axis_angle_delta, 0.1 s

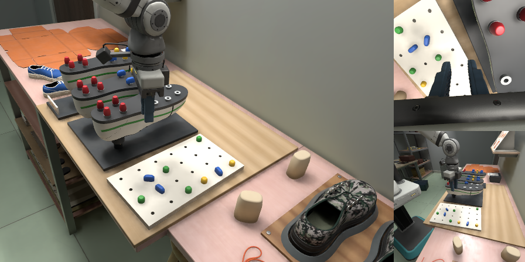R 564 195 167, 0 0 -100, 6 100 0, 24. Camera 407 -384 558, 36 72 -59, 92 -39 9

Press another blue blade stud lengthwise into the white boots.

position: -0.8 -3.4 -3.9; rotation: -0.01 0.01 -1.00 7.7
